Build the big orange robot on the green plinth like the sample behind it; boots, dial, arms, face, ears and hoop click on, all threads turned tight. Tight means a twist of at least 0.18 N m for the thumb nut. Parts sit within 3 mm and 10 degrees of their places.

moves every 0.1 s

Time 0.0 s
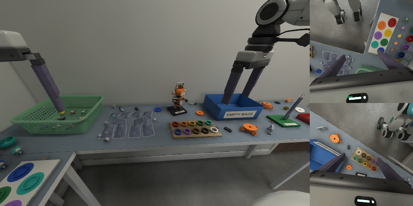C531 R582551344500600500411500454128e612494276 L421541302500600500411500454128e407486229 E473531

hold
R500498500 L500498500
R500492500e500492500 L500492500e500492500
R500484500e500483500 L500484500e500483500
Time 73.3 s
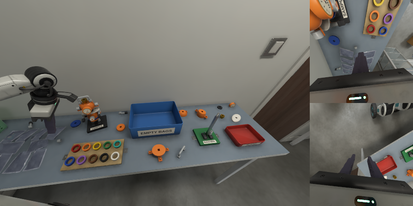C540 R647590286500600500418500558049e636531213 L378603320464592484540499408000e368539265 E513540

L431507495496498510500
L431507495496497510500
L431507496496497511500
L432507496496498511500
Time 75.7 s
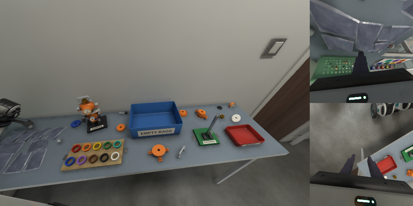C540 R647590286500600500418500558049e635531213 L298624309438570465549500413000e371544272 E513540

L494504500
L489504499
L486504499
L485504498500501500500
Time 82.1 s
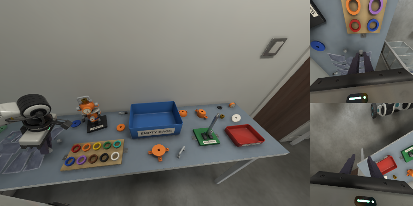C540 R647590286500600500418500558049e635531213 L382617305459591491524501403016e364541251 E513540

L567502495
L567503495
L567503496499501499500e523497558
L567502496e531496561
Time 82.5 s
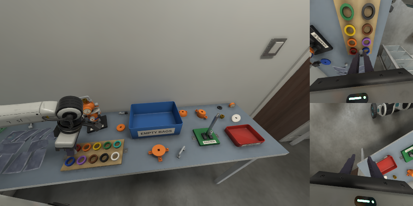C540 R647590287500600500418500558049e636531213 L411617304459591492523501403016e371541273 E513540

L567501496e539497560
L567502495e546500557
L567502495e552500553
L567503496
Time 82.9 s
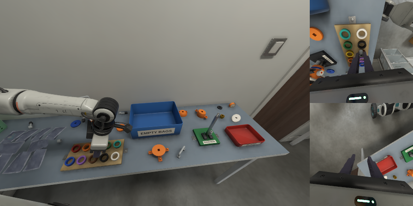C540 R647590286500600500418500558049e636531213 L440617303459591492523501403016e391540298 E513540

L567503497
L566505496
L564508495e562508524
Re500500500 L559512496e560499518
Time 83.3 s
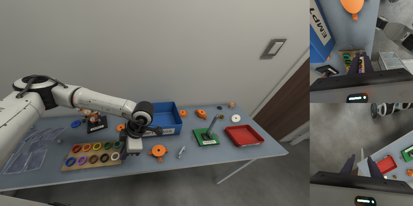C540 R647591287500600500418500558049e635531213 L468621301459591491523501403016e418544313 E513540

L544518498e547501510
L527520499e529508504
L512516499e512508501
L503511500e502505500
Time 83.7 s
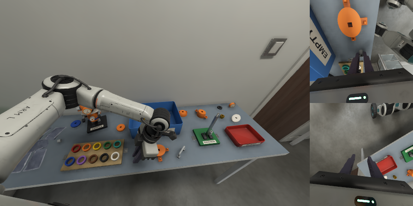C540 R647590286500600500418500558049e635531213 L478627301460591491523500403016e433545316 E513540

L500507501
L500505500
hold
hold
L500501500500500500513
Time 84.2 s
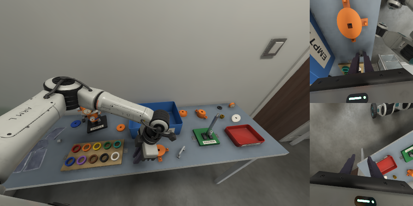C540 R647591286500600500418500558049e635531213 L478629301460591491523500403016e433546316 E513540

hold
hold
L500500500
hold
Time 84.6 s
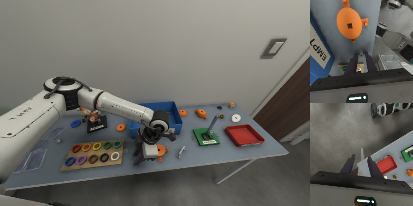C540 R647591286500600500418500558049e635531213 L478629301460591491523500403029e433546316 E513540

L500490500500501499500
L500477500500502498500
L501475502501509493500
L502480503502518486500
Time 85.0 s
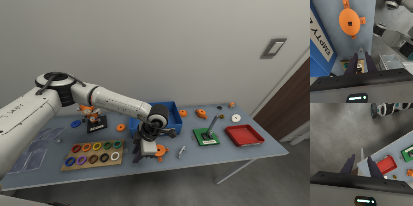C540 R647591286500600500418500558049e635531213 L478622301464593494517500401029e429542316 E513540

L502488503501523481500
L503495502499525480506
L504499501497525480500
L504500500495525480500
